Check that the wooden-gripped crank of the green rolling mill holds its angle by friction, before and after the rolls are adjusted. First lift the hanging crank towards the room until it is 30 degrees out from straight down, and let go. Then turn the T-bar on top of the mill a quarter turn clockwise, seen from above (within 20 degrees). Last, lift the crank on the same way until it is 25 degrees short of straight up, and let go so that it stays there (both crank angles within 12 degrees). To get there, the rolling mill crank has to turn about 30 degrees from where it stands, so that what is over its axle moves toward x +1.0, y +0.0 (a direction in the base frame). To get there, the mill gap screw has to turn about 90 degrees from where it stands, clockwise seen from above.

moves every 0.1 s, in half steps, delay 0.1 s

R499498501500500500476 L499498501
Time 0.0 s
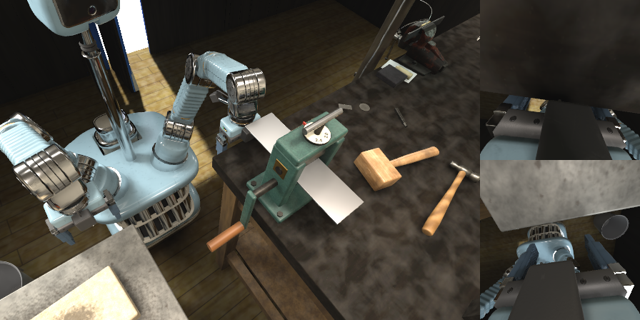C555 R434664310500600500420500440094e383646357 L515664371500600500420500440094e486647433

R504488507493494501500
R510476518479484503500
R518466527469476504500
R524466527464474505500
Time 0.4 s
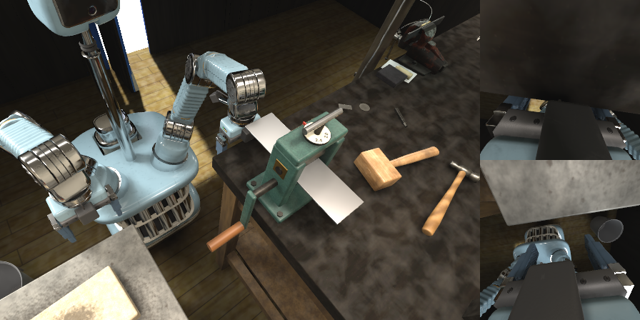C555 R435661312499600492424494435088e383645358 L515664371500600500420500440094e486647433

R528468523464474505500
R534472518464474505500
R537478515464474505500
R542482511464474505500
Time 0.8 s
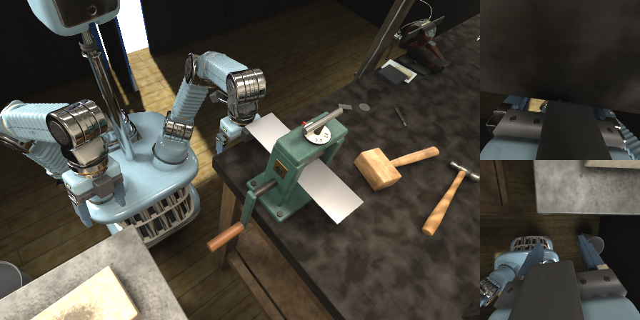C555 R442656316500594466438473426070e380644364 L515664371500600500420500440094e486647433

R546484510463474504500
R549486507464474502500
R551488506466474504500
R552492502466474504500
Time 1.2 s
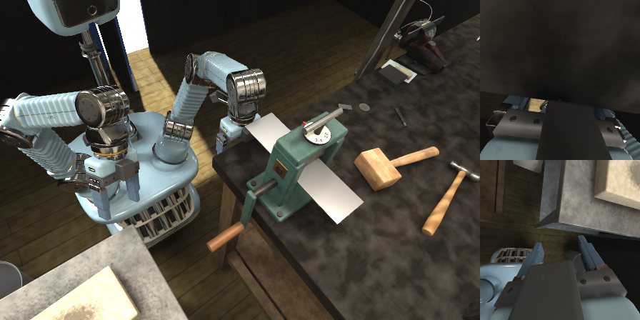C555 R451653317506584445452455425070e380643366 L515664371500600500420500440094e486647433

R557494500464474505500
R558496496464474505500
R561498494464474505500
R561500491466474504500
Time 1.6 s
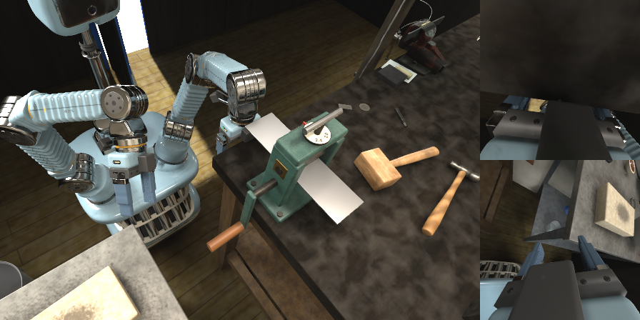C555 R462653317514569429466437431070e381643368 L515664371500600500420500440094e486647433

R563502489464474505500
R563502489464474505500 L499496501
R564504488463472504500
R563504487464472502500
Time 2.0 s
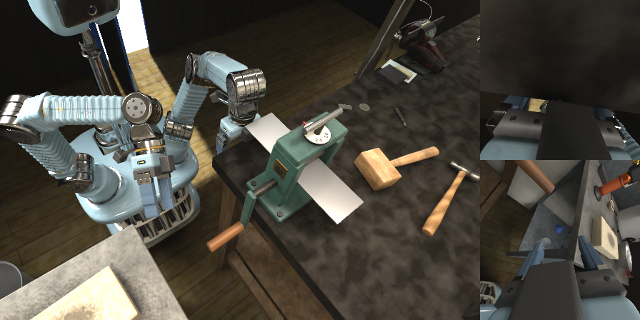C555 R475654315526552418479421443070e382643369 L515664371500600500420500440094e486647433

R563504484466472504500
R562504482466474504500
R562504479466474504500
R561506478463474504500
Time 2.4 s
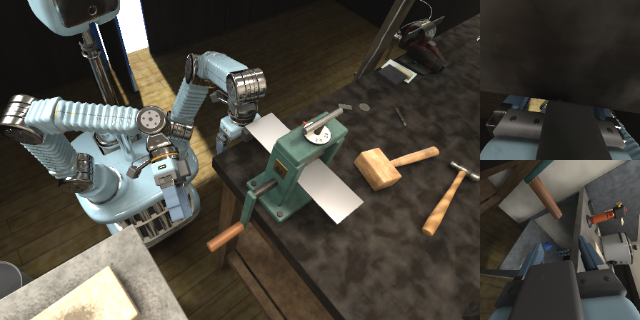C555 R487655312540533414489409460070e384643369 L515664371500600500420500440094e486647433

R558506478463474504500
R557504476464474505500
R554504476466474504500
R552502475466474504500
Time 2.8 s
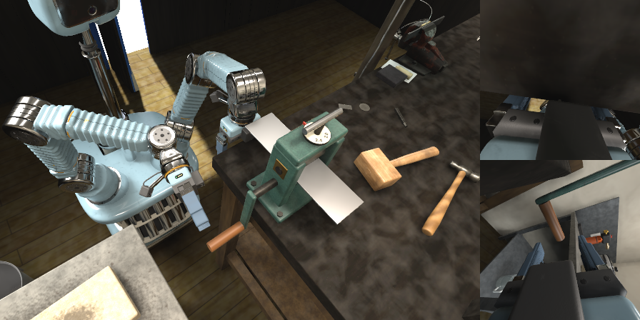C555 R499657308553514417497402481070e388644368 L515664371500600500420500440094e486647433

R551504470469476504500
R553504466473480503488
R548504460482486500500
R542502457e548510494
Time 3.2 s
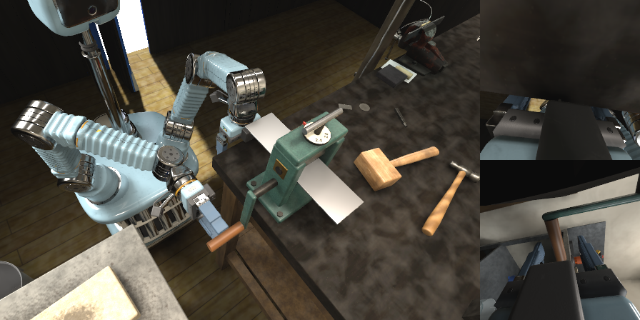C555 R509658303564501423500400499058e394645366 L515664371500600500420500440094e486647433

R527498465
R512496481
hold
hold
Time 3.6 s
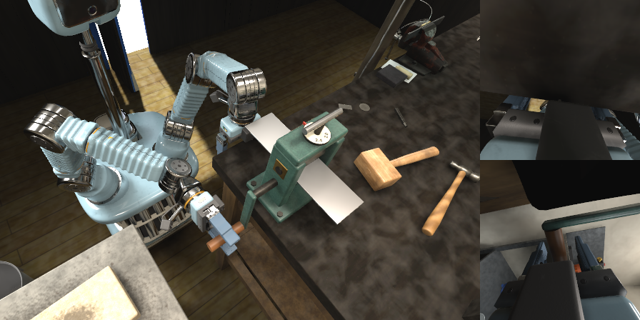C555 R513659298565500424500400500058e399646366 L515664371500600500420500440094e486647433

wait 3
R499494501
R497492503
hold
hold
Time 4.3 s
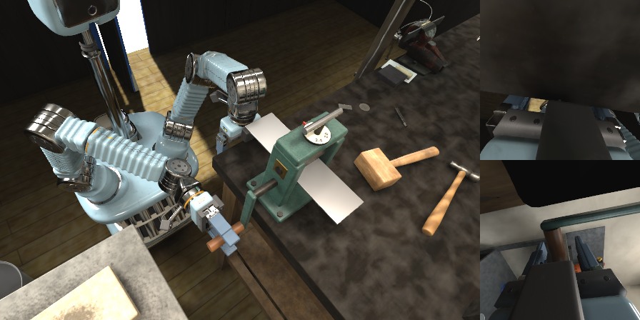C555 R513658298565500424500400500058e399646366 L515664371500600500420500440094e486647433

hold
R497498500499500501482
R497500500499500501464
hold
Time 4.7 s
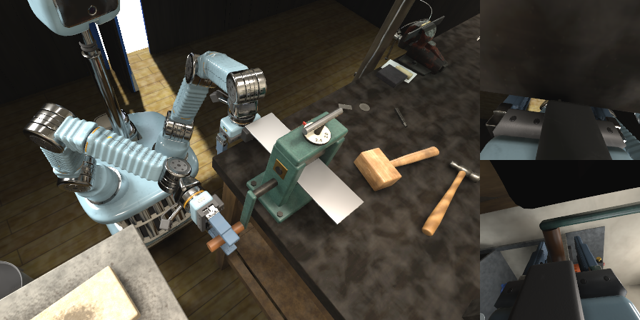C555 R513658298565500424500400500041e399646366 L515664371500600500420500440094e486647433

hold
hold
R497490503
R489490512499500499493
R480488526499500499504
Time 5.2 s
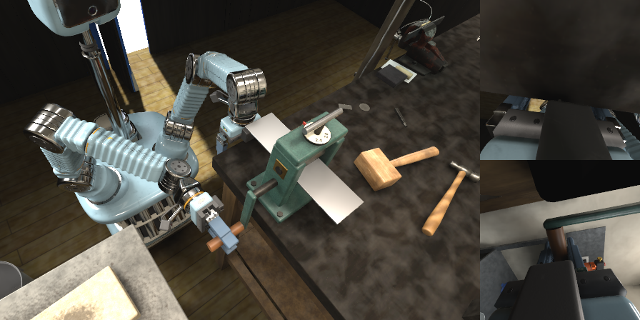C555 R513659298565500424500400500029e399646366 L515664371500600500420500440094e486647433

R469486541
R463482549500500500500
R462476550500500500490
R465470548500500500504
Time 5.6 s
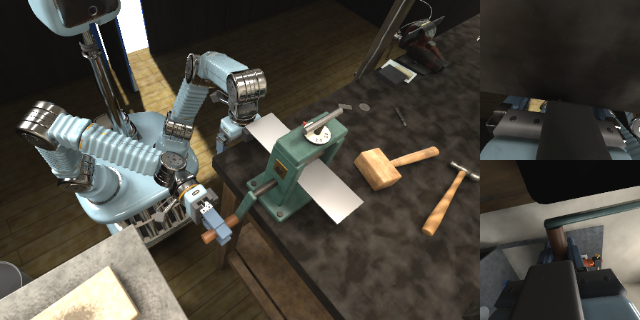C555 R509659304565500424500400500029e393644367 L515664371500600500420500440094e486647433

R469464541
R476464533
R486476518497500497490
R494482505
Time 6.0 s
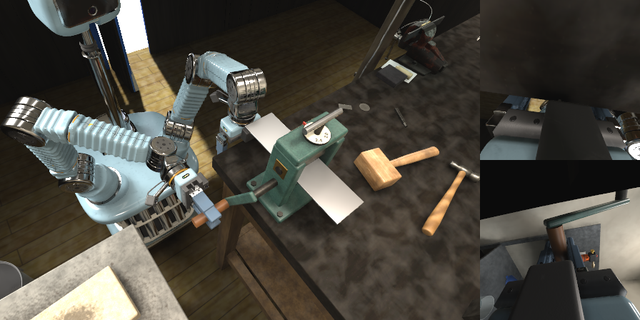C555 R502655313565501424501400499029e385643368 L515664371500600500420500440094e486647433

R500482497497500500504
R500484497
hold
hold
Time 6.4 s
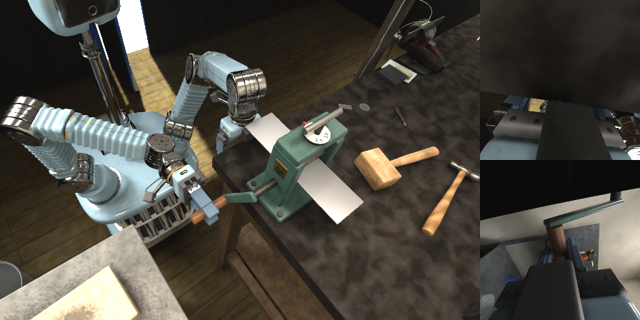C555 R502654313564501424501400499028e385643368 L515664371500600500420500440094e486647433

hold
R502488496497498497514
hold
hold
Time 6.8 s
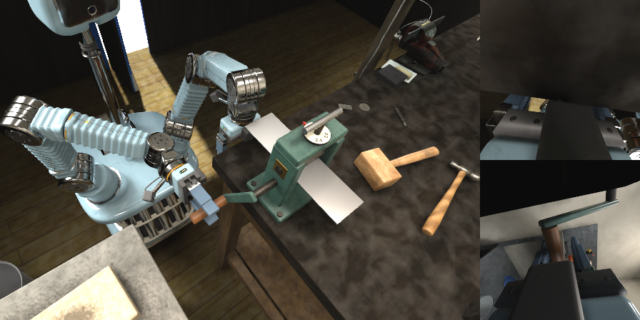C555 R502653313565500424499400500042e385643368 L515664371500600500420500440094e486646433

hold
R488500516499500501528
R465498542
R444496569500500500500
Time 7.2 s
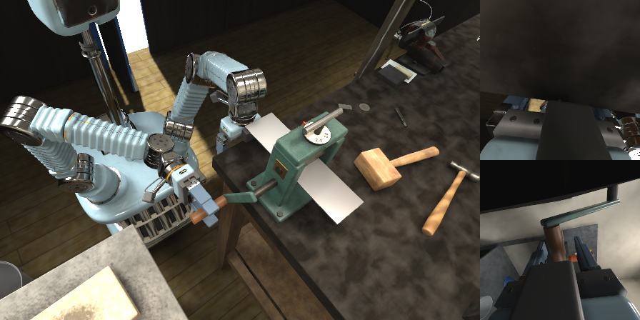C555 R500653316565499424500400501070e382643368 L515664371500600500420500440094e486647433

R432496583
R444498569
R467498541
hold
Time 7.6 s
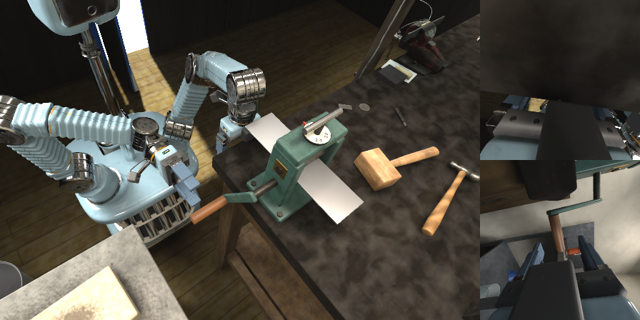C555 R489653328565499424500400500070e371643367 L515664371500600500420500440094e486647433

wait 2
R499498501 L499496501
L499490501
R499500501e504486502 L499482501e500486500
Re505474503 L499474501e500476500
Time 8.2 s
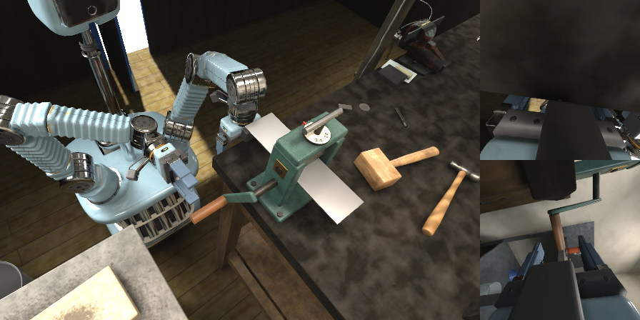C555 R489653328565500424500400500070e372643367 L515663371500600500420500440094e486646433

Re507464502 L500468500e500466503
Re508464500 L499464501e500464500
Re511458501 L497458500e500460500
Re513454502 L497454500e500456500
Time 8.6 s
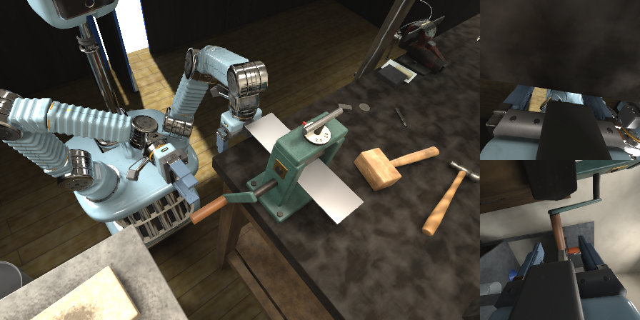C555 R489654328565500424500400500070e373636368 L515658371500600500420500440094e486639433

Re514452504 L499450501e500454500
Re515452502 L499450501e500454500
Re517452504 L499450501e500454500
Re518454502 L499454501e500456500
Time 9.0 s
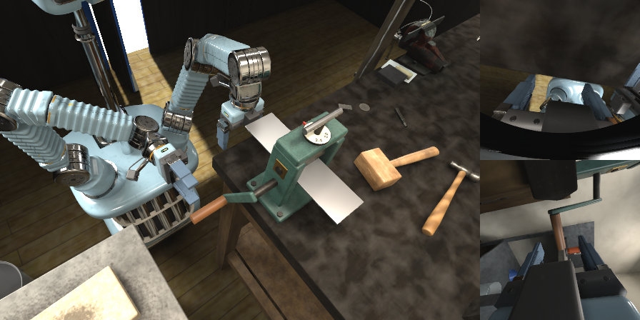C555 R489654328565500424500400500070e375627368 L515649371500600500420500440094e486630433

R499496501e518458502 L499458501e500460500
Re515464502 L499462501e500466500
Re513470502 L499468501e501472499
L499476501e501480499
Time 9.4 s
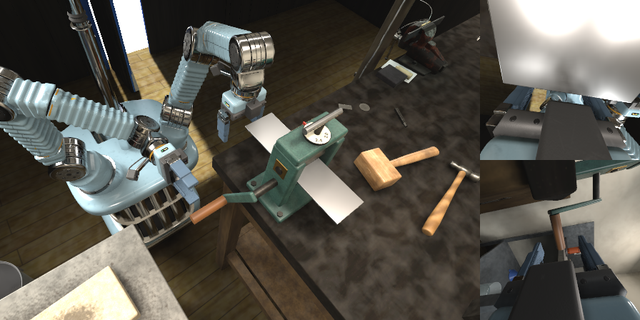C555 R489653328565500424500400500070e378621369 L515642371500600500420500440094e486625433

L499484501e500486500
hold
hold
hold
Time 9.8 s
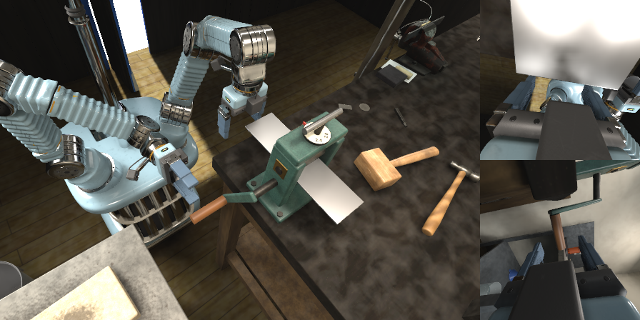C555 R489654328565500424500400500070e379618369 L515639371500600500420500440094e486621433

L500472503486500491460
L503448506476500482460
L505430506466500474460
L508432500466500474460
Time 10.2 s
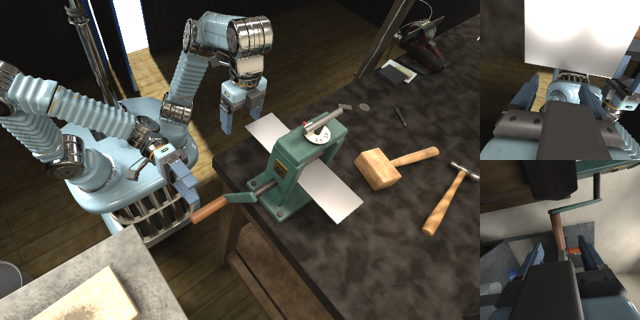C555 R489653328565500424500400500070e379618369 L515634372507599490420500440066e485621439

L513434494465500475460
L518436490465498475460
L521438487465498475470
L522440483466500474500
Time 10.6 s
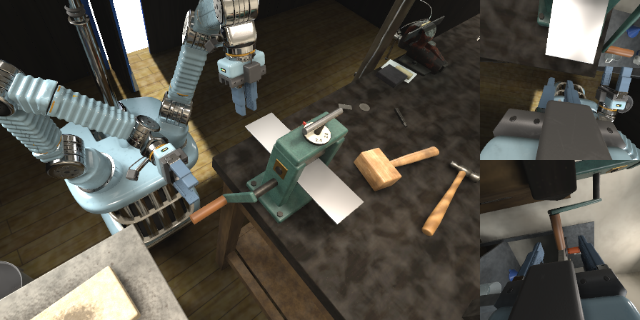C555 R489653328565500424500400500070e379618369 L518622370524592469421500439009e484620446

L527440479466500474500
L528442475466500474500
L530444473465498475500
L531444472465500475500
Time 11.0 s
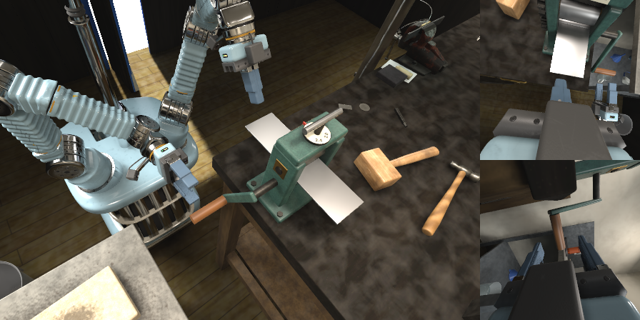C555 R489653328565500424500400500070e379618369 L524611366539578450421501439000e484620451

L531446469466500474500
L533448468466500474500
L533450465466498474500
L534452467465498475500
